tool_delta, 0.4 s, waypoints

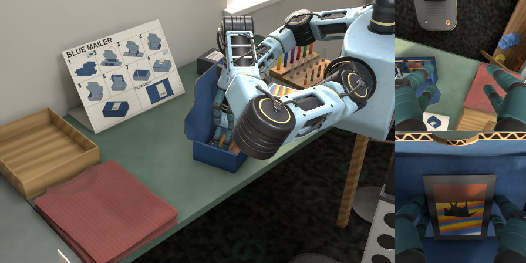R 107 990 1331, 0 100 0, -49 0 -87, 107, tips 19 -62 132, 19 61 131, -19 61 132, -19 -61 131. L 92 677 1035, 0 100 0, -51 0 -86, 78, tips 19 47 131, 19 -47 131, -19 -47 131, -19 47 131. Base. Camera 1807, 0 58 82, 100 0 0

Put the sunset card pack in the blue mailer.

R500500450500499500501t500501500i500502500m500502500r500498500 L500500500500500500481t500488500i500512500m500512500r500489500 B500500500
